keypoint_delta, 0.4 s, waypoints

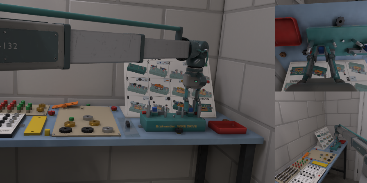R 227 256 1085, 0 100 0, -98 0 -19, 22. Base. Camera 331, 1 19 98, 100 -6 0

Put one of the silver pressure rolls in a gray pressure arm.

R500481500528500505472500495 B500500500
